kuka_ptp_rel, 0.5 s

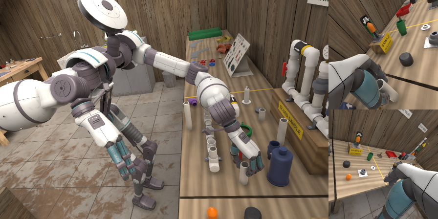R joints 109 113 -71 135 -109 76 -124, 439 -569 338, 1 1 -100, 85 -52 1, 119, tips 21 -14 152, 30 130 154, 6 130 155. L joints 94 -2 -78 70 41 -66 45, 801 -307 89, -1 0 -100, -89 46 1, 25, tips 22 -36 153, 34 -82 155, 9 -80 154. Torso joints 459. Base. Camera 802 -898 757, -39 76 -52, 92 35 -18

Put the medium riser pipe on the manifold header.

R: PTP_REL {A1 -0.07, A2 0.00, A3 -0.13, A4 0.09, A5 -0.13, A6 -0.04, A7 0.10}
L: PTP_REL {A1 3.44, A2 1.59, A3 1.78, A4 4.16, A5 3.60, A6 -3.37, A7 -1.94}
L: GRIP(10.6)
SET_torso({t1 1.0})
